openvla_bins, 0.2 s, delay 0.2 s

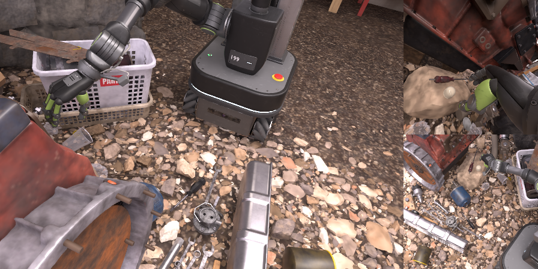R -355 -43 774, -26 76 59, -72 25 -65, 58, tips 16 13 114, 25 87 113, 6 87 115, -11 87 112, -28 84 97. Camera 826, 13 -71 -69

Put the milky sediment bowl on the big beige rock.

done
